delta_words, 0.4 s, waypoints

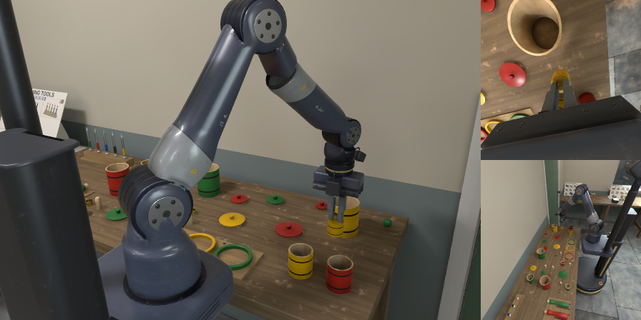R 220 526 882, 0 100 0, 86 0 -52, 11. Base. Camera 1432, -1 38 92, 100 4 0

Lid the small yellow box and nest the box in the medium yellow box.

R left 45 up 54 near 37 tipaway 0 close 11 B500500500
